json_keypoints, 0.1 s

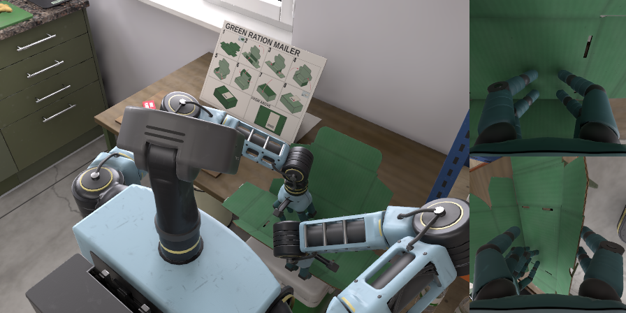R 403 -69 923, 58 -1 -82, -82 0 -58, 85, tips 19 -49 132, 19 52 131, -19 52 131, -19 -49 131. L 499 44 880, 11 0 -99, 0 100 0, 29, tips 18 23 131, 19 -22 131, -19 -22 131, -19 22 131. Base. Camera -209 -310 1815, 58 46 -68, 63 -77 1
{"right": {"points": [334.0, -67.4, 1021.2, 446.1, -68.5, 953.5, 360.7, -68.9, 893.0], "thumb": [18.6, -48.7, 131.6], "index": [18.6, 52.2, 130.8], "middle": [-18.6, 52.4, 130.7], "ring": [-18.6, -48.6, 131.3]}, "left": {"points": [485.5, 43.6, 999.0, 499.0, 68.5, 879.9, 499.2, 19.9, 879.7], "thumb": [18.4, 22.5, 130.8], "index": [18.6, -22.3, 130.5], "middle": [-18.6, -22.0, 131.2], "ring": [-18.6, 22.4, 131.2]}, "base": [0.0, 0.0, 0.000]}

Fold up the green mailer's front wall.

{"right": {"points": [386.0, -68.9, 1044.6, 475.3, -68.8, 952.7, 393.2, -68.5, 916.7], "thumb": [18.6, -48.9, 131.6], "index": [18.6, 47.5, 130.8], "middle": [-18.6, 47.6, 130.8], "ring": [-18.6, -48.9, 131.3]}, "left": {"points": [484.3, 44.3, 990.9, 498.4, 69.4, 871.8, 498.6, 19.9, 871.7], "thumb": [18.6, 22.5, 131.4], "index": [18.6, -22.4, 131.4], "middle": [-18.6, -22.4, 131.3], "ring": [-18.6, 22.5, 131.4]}}
